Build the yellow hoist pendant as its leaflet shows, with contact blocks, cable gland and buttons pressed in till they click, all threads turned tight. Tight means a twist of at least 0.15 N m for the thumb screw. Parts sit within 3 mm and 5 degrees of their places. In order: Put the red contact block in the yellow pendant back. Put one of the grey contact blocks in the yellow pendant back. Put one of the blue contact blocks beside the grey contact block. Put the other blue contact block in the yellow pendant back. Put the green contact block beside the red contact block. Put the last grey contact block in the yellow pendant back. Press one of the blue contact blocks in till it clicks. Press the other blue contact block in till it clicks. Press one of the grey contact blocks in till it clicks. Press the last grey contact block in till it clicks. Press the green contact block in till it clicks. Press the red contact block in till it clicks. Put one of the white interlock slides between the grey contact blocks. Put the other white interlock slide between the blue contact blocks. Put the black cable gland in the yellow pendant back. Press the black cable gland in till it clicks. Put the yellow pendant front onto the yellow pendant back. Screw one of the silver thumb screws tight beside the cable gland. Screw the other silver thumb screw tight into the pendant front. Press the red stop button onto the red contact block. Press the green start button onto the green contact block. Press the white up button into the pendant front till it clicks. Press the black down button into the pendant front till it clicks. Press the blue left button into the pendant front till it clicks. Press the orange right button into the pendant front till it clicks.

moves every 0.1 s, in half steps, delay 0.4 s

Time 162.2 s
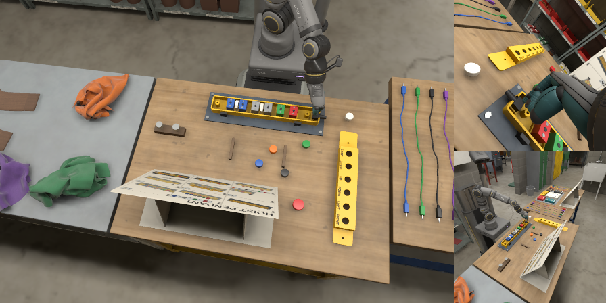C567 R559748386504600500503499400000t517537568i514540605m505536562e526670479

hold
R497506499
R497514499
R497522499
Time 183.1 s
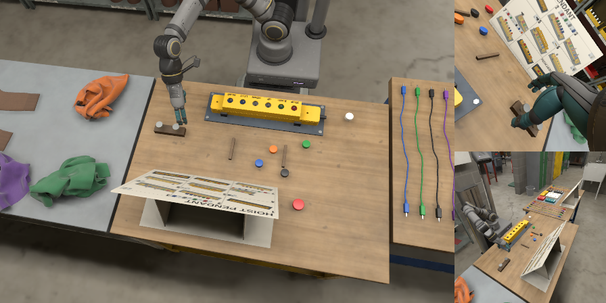C567 R446737381501600500504500400067t512499604i520579605m505579605e482691474

R489530498
R497512499
hold
hold
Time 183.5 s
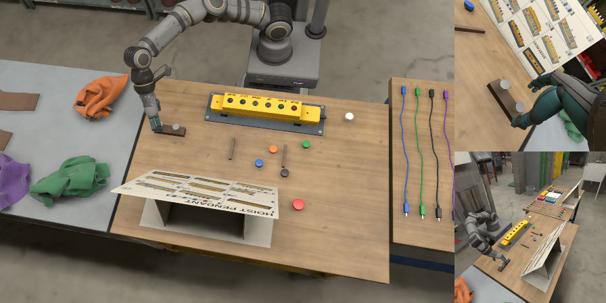C567 R426744378501600501509500400067t512499604i520579605m505579605e473705461

hold
hold
hold
R502498499
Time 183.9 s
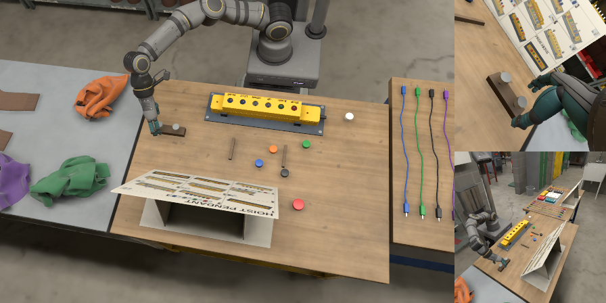C567 R425748378500600500509500400067t512499604i520579605m505579605e472707461

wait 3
R502508499t500504500i500497500m500497500
R504516499t500506500i500495500m500495500
R502520499t500506500
R501520497t500506500i500495500m500495500
Rt500506500i500495500m500495500
Rt500505500i500495500m500495500
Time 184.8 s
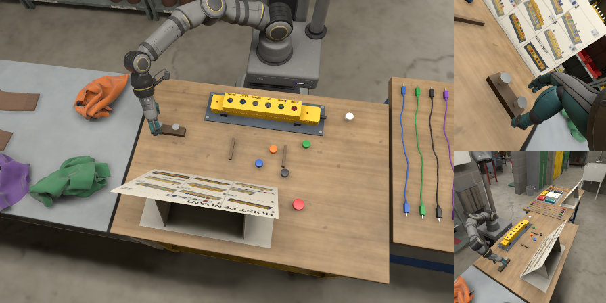C567 R425748378500600500509500400066t513500604i520579605m505579605e472707461

Rt500505500i500495500m500495500
Rt500505500i500495500m500495500
Ri500495500m500495500
Rt500504500i500495500m500495500
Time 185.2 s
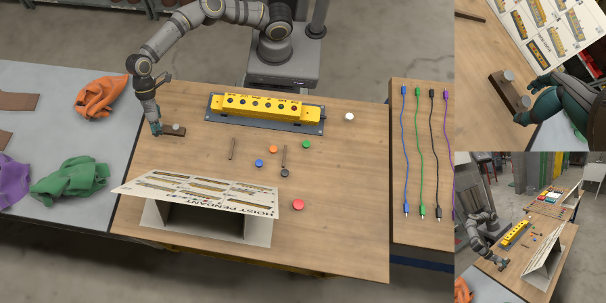C567 R425751378500600500509500400053t513507604i520573605m505573605e472708462

Rt500504500i500495500m500495500
Rt500504500i500495500m500495500
Rt500504500i500495500m500495500
Rt500504500i500495500m500495500
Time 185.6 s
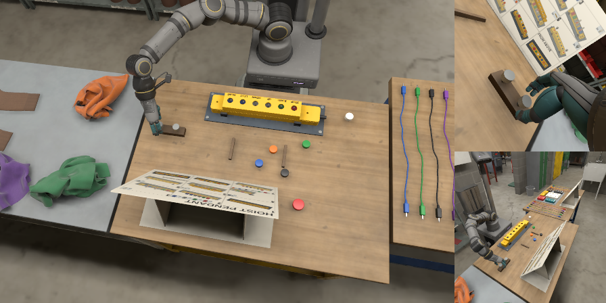C567 R425751378500600500509500400041t513513604i520567605m505567605e472708462

Rt500504500i500495500m500495500
Rt500504500i500495500m500495500
Rt500504500i500495500m500495500
Rt500504500i500495500m500495500
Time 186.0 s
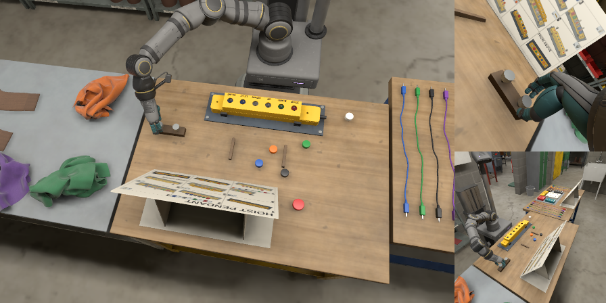C567 R425751378500600500509500400031t513517604i520561605m505561605e472708462

Rt500504500i500495500m500495500
Rt500503499i500498499m500498499
Rt501510497i499496498m500496497
Rt501516495i499494497m500494496
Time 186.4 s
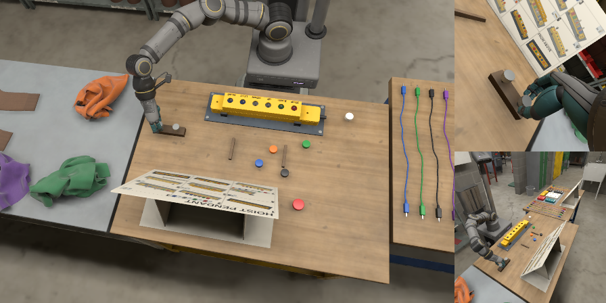C567 R425751378500600500509500400021t513521604i520555605m505555606e472708462

Rt501517495i499493498m500493497
Ri499492498
Rm500492497
hold
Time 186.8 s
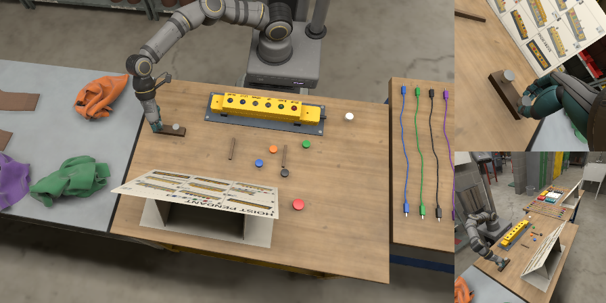C567 R425751378500600500509500400019t513522604i520553605m505553605e472708462

Rt502515496
hold
hold
R502480499
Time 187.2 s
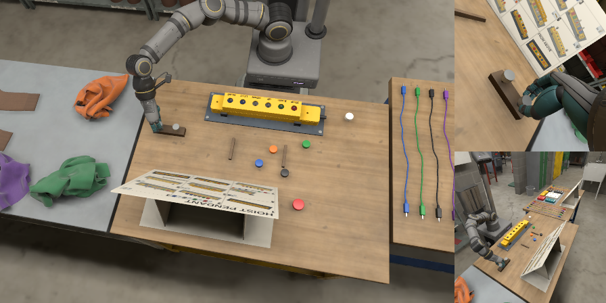C567 R425751378500600500509500400017t512523604i520553605m505553605e472708462

R502452499
R519418500500496500500
R543394502502492499500
R577396503504486501500
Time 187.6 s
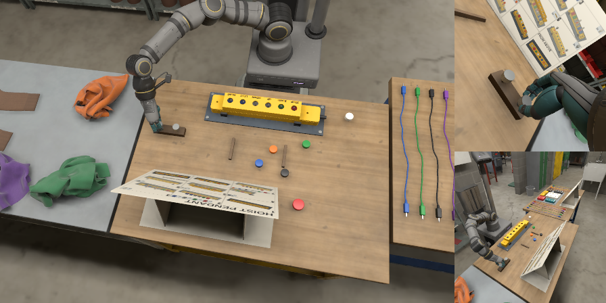C567 R425751378500600500509500400017t513523604i520553605m506553605e472708462

R611416504506482500500
R635448507506476500500e543432547
R651474508506474500500
R655492509508474499500
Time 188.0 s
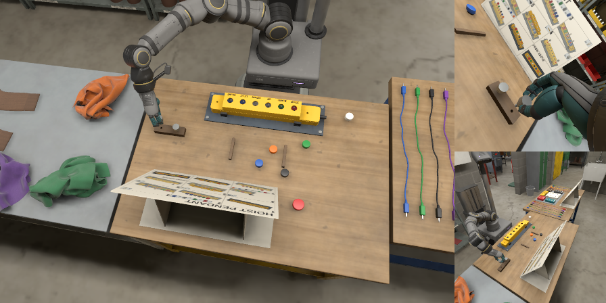C567 R429737378500600501512501401017t513523604i520553605m506553605e474704461

R659500507508474499500
R659502507508472499500
R659502507509472501500
R657500508509472501500
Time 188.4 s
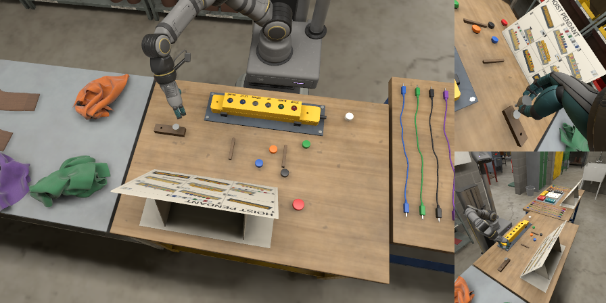C567 R452728379499600504525504403017t513523604i520553605m506553605e481693468

R657500508507472502500
R657500508506472500500
R657500508506472500500
R657500508507472502500
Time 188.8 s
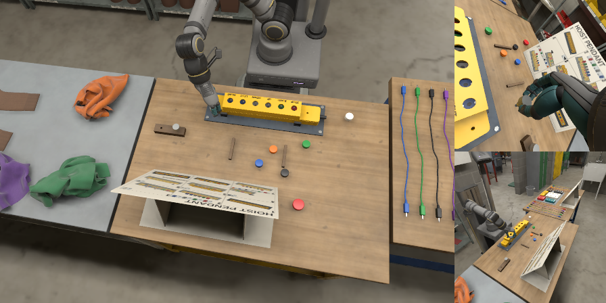C567 R478729381497600508539509409017t513523604i520553605m506553605e488685474

R657500508507474502500
R657500508507474502500
R657500508507472502500e533484468
R657504508507472502500e538484462
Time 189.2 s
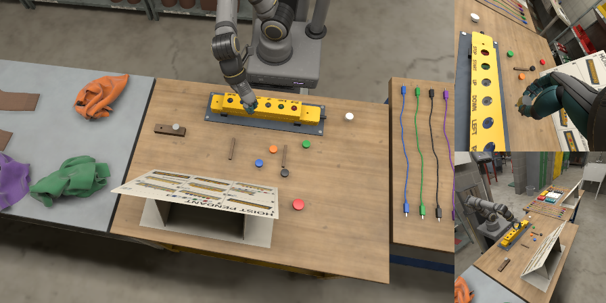C567 R505729382494599512553513417017t513523604i520553605m506553605e495680475

R655512509506472504500e547482457
R633530507505478503500
R603552505503482501500t503515495m499492497
R562562502502490499500
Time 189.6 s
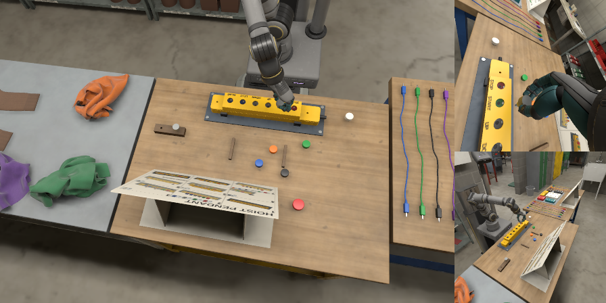C567 R531729383490598514566518427017t513523604i520553605m506553605e501676472

R530560500
R508542499500498500500
hold
hold
